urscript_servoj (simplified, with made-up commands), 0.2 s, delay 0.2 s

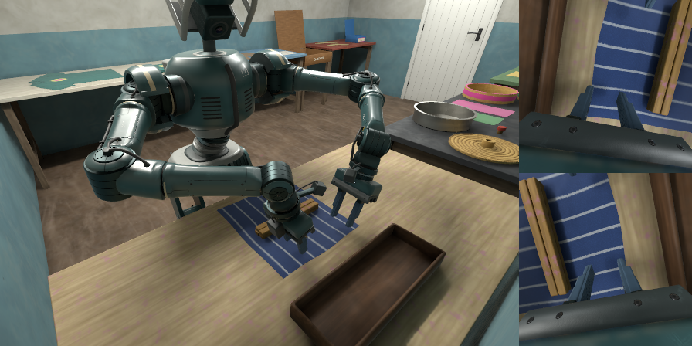R joints 81 31 -88 87 -87 72 -35, 504 -69 42, 0 31 -95, 100 -1 0, 41. L joints 89 33 -100 86 -76 64 -43, 515 91 42, 0 -34 -94, -100 1 0, 41. Torso joints 366. Base. Camera 832 -419 525, -68 51 -52, 60 80 -1
right: servoj([1.4162, 0.5422, -1.5430, 1.5255, -1.5183, 1.2534, -0.6140])
right: rq_move(160)
left: servoj([1.5565, 0.5796, -1.7521, 1.4924, -1.3338, 1.1196, -0.7435])
left: rq_move(160)
set_torso([0.366])
set_base([0.000, 0.000, 0.0000])

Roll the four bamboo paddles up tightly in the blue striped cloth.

right: servoj([1.3937, 0.5610, -1.5197, 1.4752, -1.4891, 1.2309, -0.6965])
left: servoj([1.5485, 0.5404, -1.7503, 1.4720, -1.3435, 1.1090, -0.7231])
